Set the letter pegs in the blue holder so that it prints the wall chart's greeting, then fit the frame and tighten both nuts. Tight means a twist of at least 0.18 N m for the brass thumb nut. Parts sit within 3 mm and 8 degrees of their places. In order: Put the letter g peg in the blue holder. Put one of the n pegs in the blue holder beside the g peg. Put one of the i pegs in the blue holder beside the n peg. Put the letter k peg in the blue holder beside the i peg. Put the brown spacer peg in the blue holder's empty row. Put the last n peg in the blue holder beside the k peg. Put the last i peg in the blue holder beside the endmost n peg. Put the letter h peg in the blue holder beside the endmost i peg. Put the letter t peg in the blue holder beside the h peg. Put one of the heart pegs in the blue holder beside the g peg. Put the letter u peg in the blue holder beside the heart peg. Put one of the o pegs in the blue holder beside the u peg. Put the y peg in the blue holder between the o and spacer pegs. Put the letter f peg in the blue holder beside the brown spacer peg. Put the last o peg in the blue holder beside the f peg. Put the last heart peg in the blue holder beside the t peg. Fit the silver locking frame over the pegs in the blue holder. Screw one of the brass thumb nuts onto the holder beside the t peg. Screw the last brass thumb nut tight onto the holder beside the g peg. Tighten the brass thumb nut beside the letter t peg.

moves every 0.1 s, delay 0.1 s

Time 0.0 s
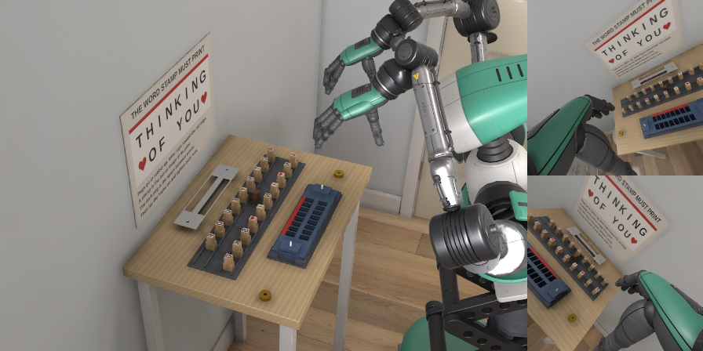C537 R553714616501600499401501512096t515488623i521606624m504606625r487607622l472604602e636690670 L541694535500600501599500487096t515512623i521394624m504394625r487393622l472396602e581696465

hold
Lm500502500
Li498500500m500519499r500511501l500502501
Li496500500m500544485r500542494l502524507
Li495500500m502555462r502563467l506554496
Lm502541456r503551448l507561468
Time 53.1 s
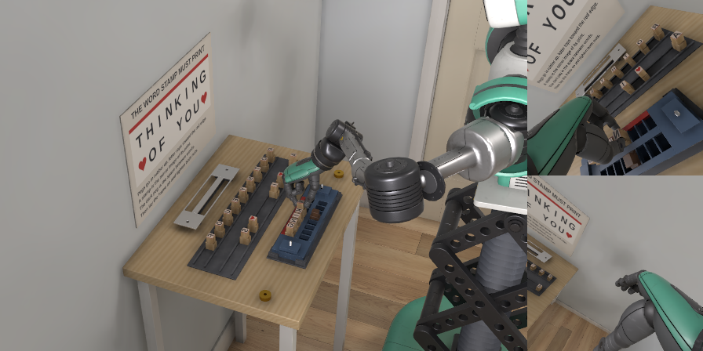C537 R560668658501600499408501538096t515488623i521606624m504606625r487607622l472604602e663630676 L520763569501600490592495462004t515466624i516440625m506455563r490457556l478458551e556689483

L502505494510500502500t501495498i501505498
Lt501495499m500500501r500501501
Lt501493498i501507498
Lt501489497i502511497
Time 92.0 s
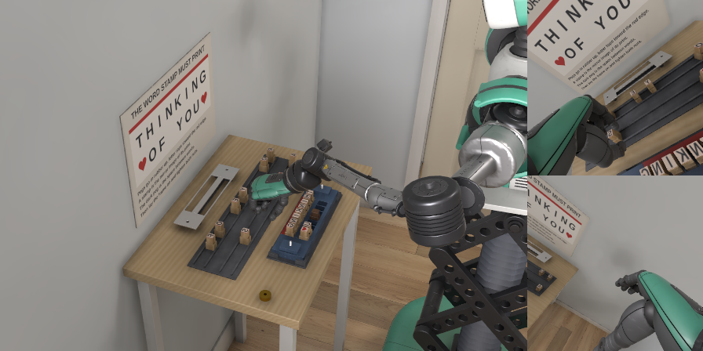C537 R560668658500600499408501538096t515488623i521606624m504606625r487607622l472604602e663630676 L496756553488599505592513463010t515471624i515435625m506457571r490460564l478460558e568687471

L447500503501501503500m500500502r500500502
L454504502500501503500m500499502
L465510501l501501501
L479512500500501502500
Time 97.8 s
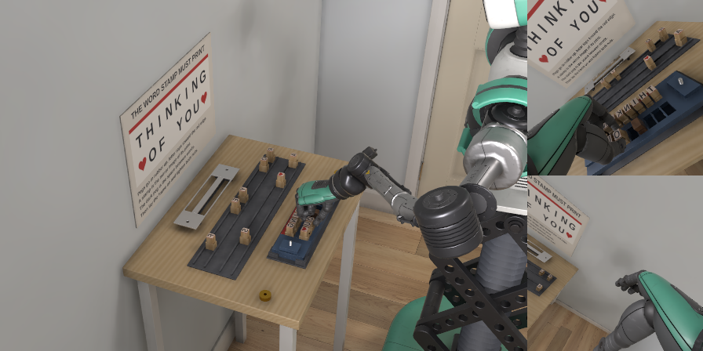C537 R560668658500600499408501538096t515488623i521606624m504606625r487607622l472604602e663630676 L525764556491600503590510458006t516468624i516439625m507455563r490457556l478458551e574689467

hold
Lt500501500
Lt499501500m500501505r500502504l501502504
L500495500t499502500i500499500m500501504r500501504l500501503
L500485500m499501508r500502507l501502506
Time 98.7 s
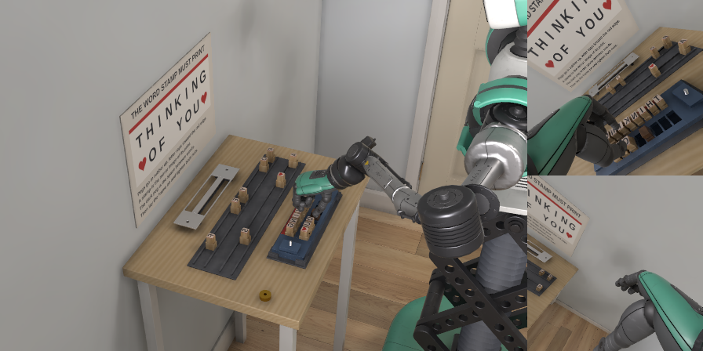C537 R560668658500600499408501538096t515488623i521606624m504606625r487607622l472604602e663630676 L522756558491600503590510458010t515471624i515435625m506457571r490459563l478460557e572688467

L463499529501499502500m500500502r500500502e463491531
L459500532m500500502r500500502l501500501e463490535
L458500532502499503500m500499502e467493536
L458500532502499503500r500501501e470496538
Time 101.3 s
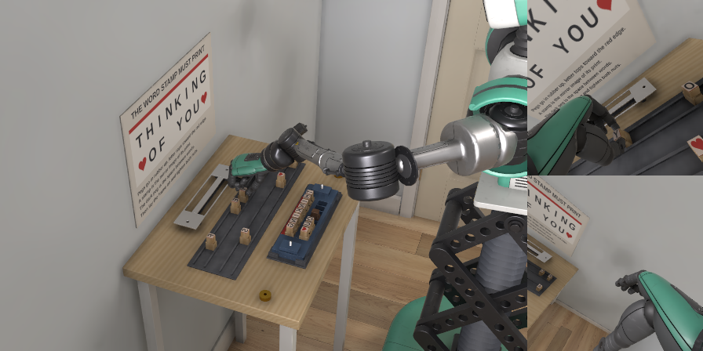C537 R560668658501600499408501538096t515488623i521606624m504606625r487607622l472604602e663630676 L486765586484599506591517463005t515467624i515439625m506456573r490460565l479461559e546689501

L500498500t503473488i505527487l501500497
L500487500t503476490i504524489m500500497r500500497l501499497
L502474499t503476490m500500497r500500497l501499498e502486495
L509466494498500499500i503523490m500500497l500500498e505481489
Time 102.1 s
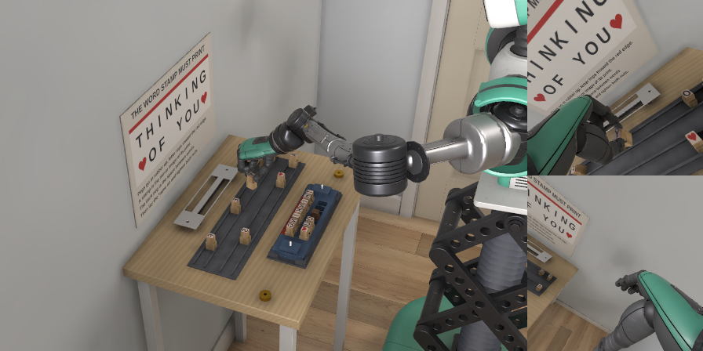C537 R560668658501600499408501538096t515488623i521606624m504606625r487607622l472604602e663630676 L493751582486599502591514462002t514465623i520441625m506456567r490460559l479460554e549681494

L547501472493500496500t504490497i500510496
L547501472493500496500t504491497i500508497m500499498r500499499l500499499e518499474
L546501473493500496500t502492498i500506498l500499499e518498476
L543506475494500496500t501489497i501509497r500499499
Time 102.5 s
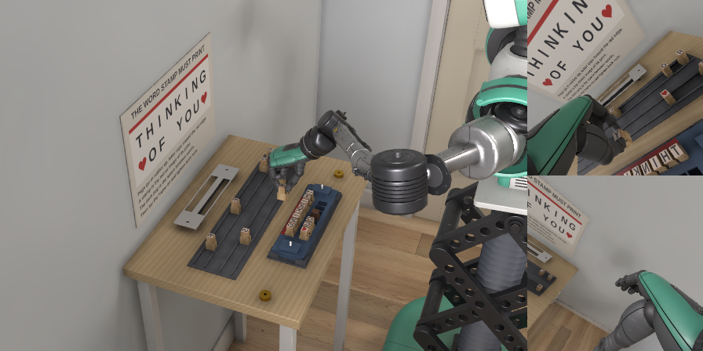C537 R560668658501600499408501538096t515488623i521606624m504606625r487607622l472604602e663630676 L512751571491599494592506461003t516467624i516441625m506456563r490459557l478459552e556682483

L537512479495500496500t501486495i502513495r499499499
L523519487t501485495i502514495
L509522494t501484495i502515495r499499499
L501516499
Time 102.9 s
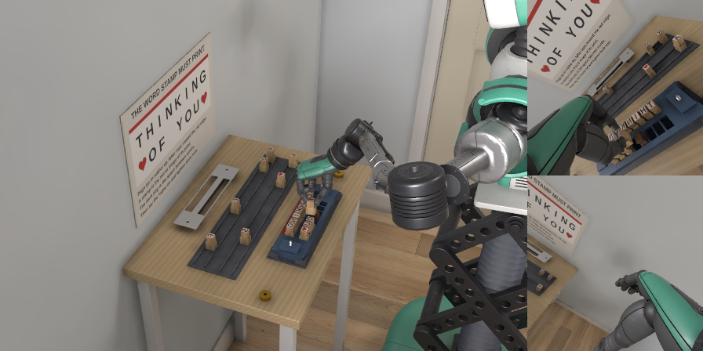C537 R560668658500600499408501538096t515488623i521606624m504606625r487607622l472604602e663630676 L526757562495599488592500461003t517466624i516441625m506455563r490458556l478458551e562684477

L500506500499500500500
hold
Lt500487496i502513496r500499500
Lt500489496i502511496
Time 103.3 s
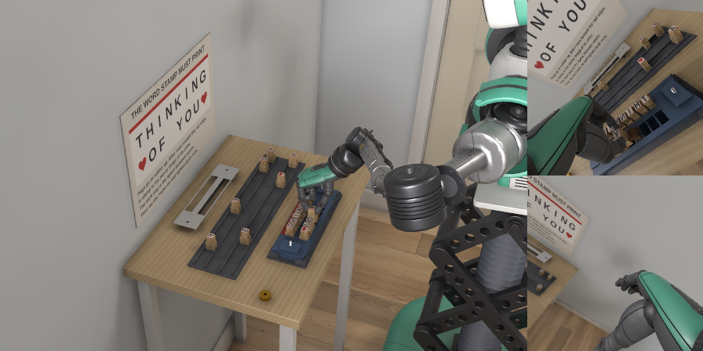C537 R560668658501600499408501538096t515488623i521606624m504606625r487607622l472604602e663630676 L526760562495599487592500461003t517466624i516440625m506455563r489458556l478458551e561685477

L499500500499501499500t500491497i501509497
L498501500498504497500t500492498i501508498
L499502501498505496500
L499503500i501509497
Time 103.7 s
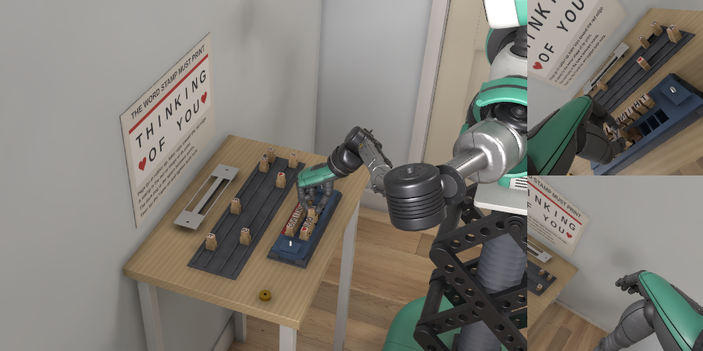C537 R560668658501600499408501538096t515488623i521606624m504606625r487607622l472604602e663630676 L526760562497599485591497458004t516467624i516440625m506455563r490457556l478458551e561684477

L500503501i501508497
L499502503t500494498i501506498
L500502502503500501500t501495499i501504499m500500501r500500501l501500501
L501504498508500503500t501494498i501505498m500500502r500501501
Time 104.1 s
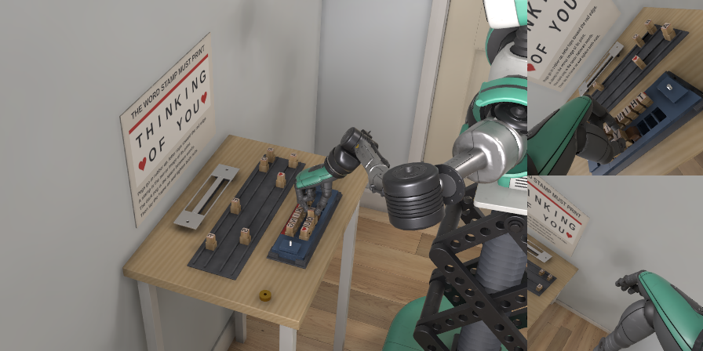C537 R560668658500600499408501538096t515488623i521606624m504606625r487607622l472604602e663630676 L526761563498599485590495457004t515467624i516440625m506455563r490457556l478458551e561685478

L502506494511500504500t501493498i501507498m500500501
L503507493512500504500t500493498
L503507494510500504500t500490497i501510497r500499499
L501504497506500502500t500489496i502512496
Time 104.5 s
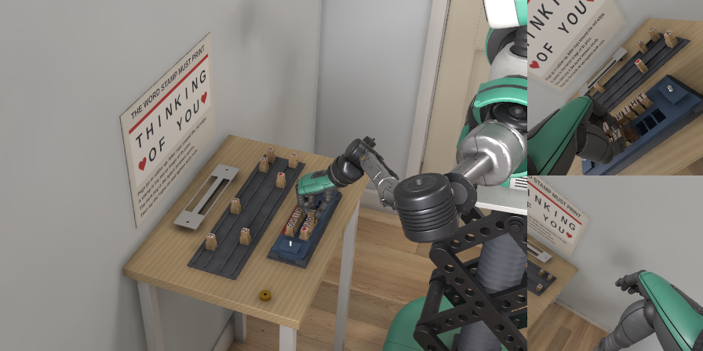C537 R560668658500600499408501538096t515488623i521606624m504606625r487607622l472604602e663630676 L526763561494600497590505457004t516467624i516440625m506455564r490458557l479458552e566688472

Lm500500499l500500499
Lt501489497
L500500500t501488496i502512496
Lt501490497i502510497
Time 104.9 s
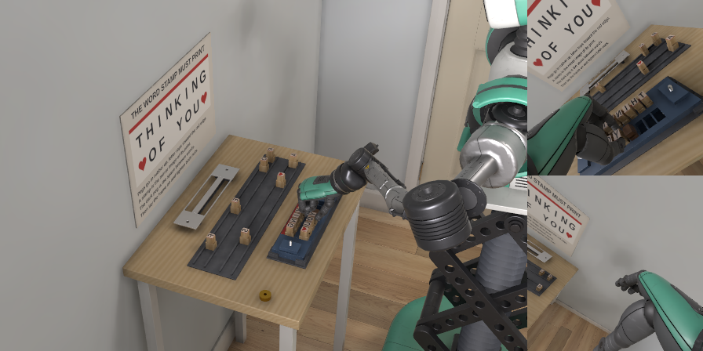C537 R560668658500600499408501538096t515488623i521606624m504606625r487607622l472604602e663630676 L526764561492600503590509457004t516467624i516441625m506455563r490457556l478458551e569689470

Lt500496499i500503499
Lt500501500i500499500
Lt500501500i500499500
Lt500502500i500498500
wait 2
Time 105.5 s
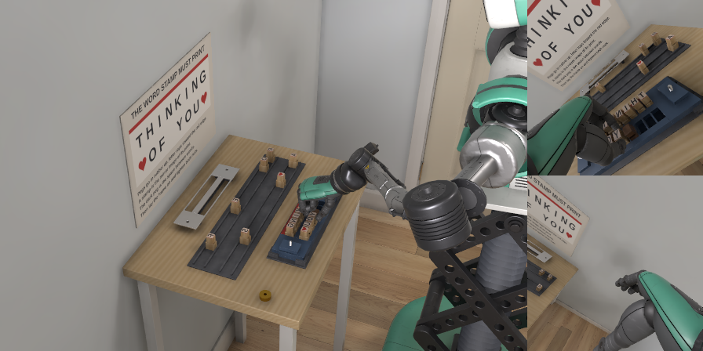C537 R560668658501600499408501538096t515488623i521606624m504606625r487607622l472604602e663630676 L527764561492600503590508457007t516469624i516438625m506455563r490457556l478458551e569689470

Lm500500502r500501502l500500501
L500498500t500501500i499498500r500500503l500501503
L500490500m500501507r500502505
L499482500t499502500m500501504r500501503l501502505
L495479498m500502505r500503504l500500503
L488483496m500501504r500502504l500499503
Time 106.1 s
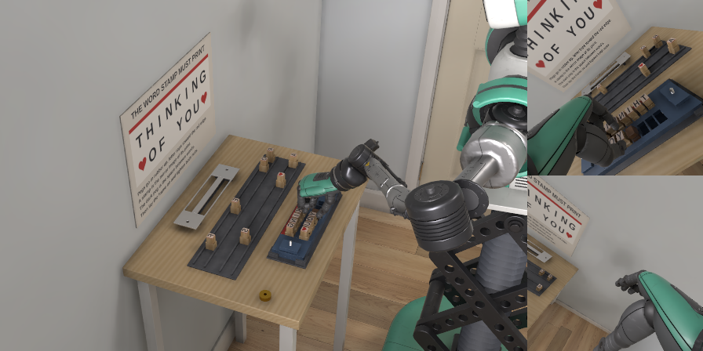C537 R560668658501600499408501538096t515488623i521606624m504606625r487607622l472604602e663630676 L526760561492600503590509457009t515470624i515435625m507457568r490459561l478460555e571688468

L473490492500500501500m500501504l500500502
L460496488501499501500r500500502
L451500485501499502500m500499502r500499502
L449500485501499502500l501500501
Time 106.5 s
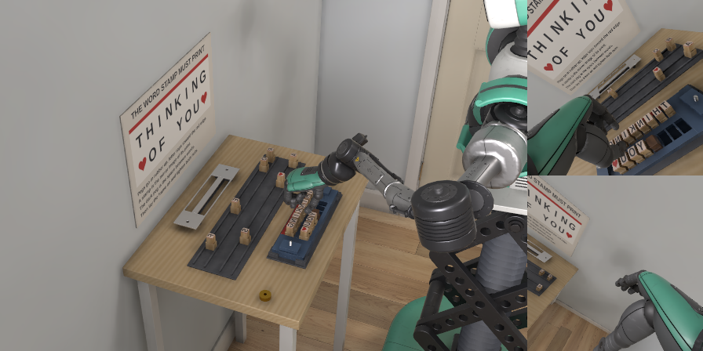C537 R560668658500600499408501538096t515488623i521606624m504606625r487607622l472604602e663630676 L517756558491600503590509457009t515471624i515435625m507458572r490461564l478460558e572687468

L449501485501499502500
L449500485501499503500m499499501l500500501
L449500484501499503500l500501501
L449500484502499503500
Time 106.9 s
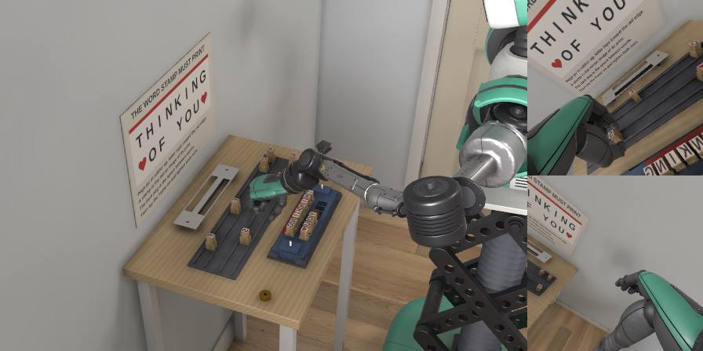C537 R560668658500600499408501538096t515488623i521606624m504606625r487607622l472604602e663630676 L496756552489599504590512459010t515471624i515435625m507457574r490460566l479460559e568687471

L449500484502498502500
L451501485501498502500e484496516
L462507489501499502500e485496516
L475512493e487500514
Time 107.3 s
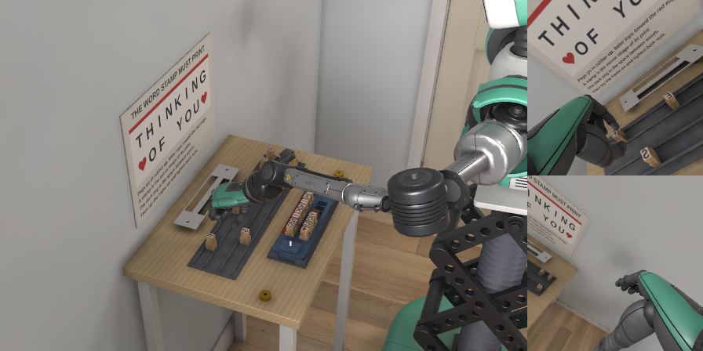C537 R560668658500600499408501538096t515488623i521606624m504606625r487607622l472604602e663630676 L475756546486599506591515461010t515471624i515435625m506456574r490460566l479461560e562686477

L488510496500499502500
hold
L500499499500500501500
hold
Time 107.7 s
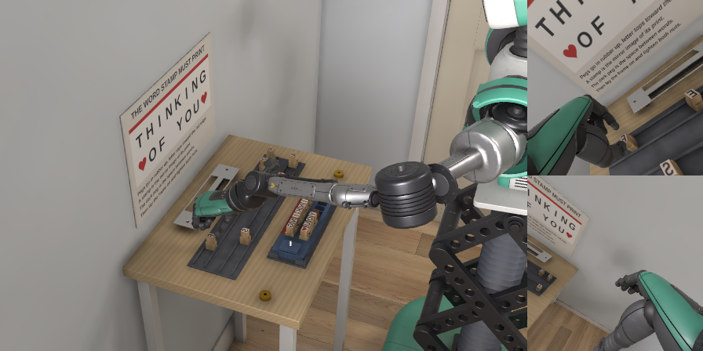C537 R560668658501600499408501538096t515488623i521606624m504606625r487607622l472604602e663630676 L468760544484598507591517462010t515471624i515435625m506456574r490460566l479461560e558686480

hold
hold
L500506501500499500500
L500512501
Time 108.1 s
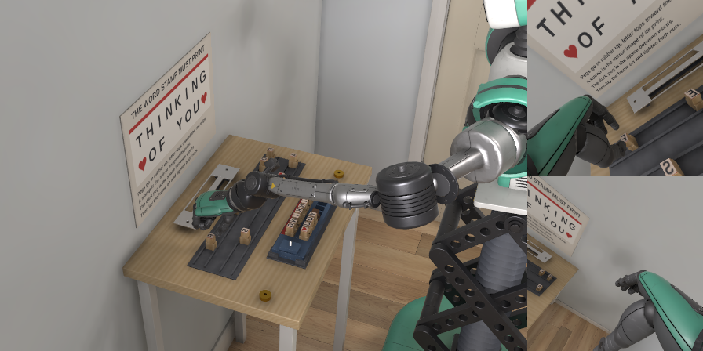C537 R560668658500600499408501538096t515488623i521606624m504606625r487607622l472604602e663630676 L468760544484598507591517461010t515471624i515435625m506456574r490460566l479461560e559686480

L500514500500499500500
L500511500
L501506500
L500502500
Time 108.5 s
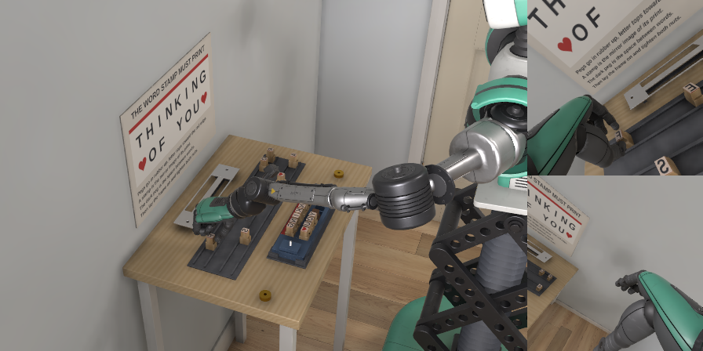C537 R560668658501600499408501538096t515488623i521606624m504606625r487607622l472604602e663630676 L468765544484598507591517463010t515471624i515435625m506456574r490460566l479461560e557688481

L500500500
hold
hold
Lt500496500i500504500
hold
